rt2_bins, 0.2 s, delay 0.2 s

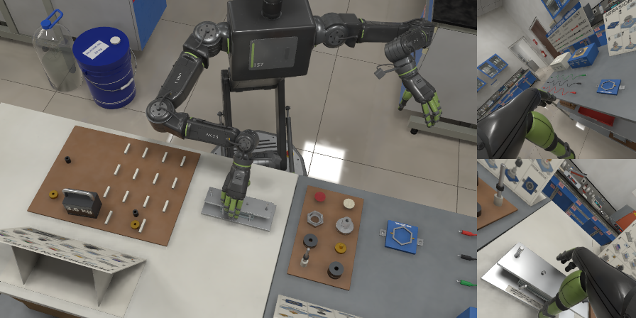R 538 -167 71, -2 -3 -100, 92 -40 0, 96, tips 15 -11 123, 21 104 125, 4 105 125, -13 90 123, -27 75 110. L 400 422 269, 22 13 -97, -83 -49 -26, 96, tips 15 12 123, 21 -106 124, 4 -106 125, -13 -107 122, -28 -104 102. Base. Camera 1328 -296 1510, -55 8 -83, 13 99 2

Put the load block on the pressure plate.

0 128 128 131 128 128 128 21 128 137 129 128 116 129 128 118 128 128 118 128 129 118 132 128 128 128 128 128 128 0 128 128 128 128 128 128 128 128 128 128 128 128 128 128 128 128 128 128
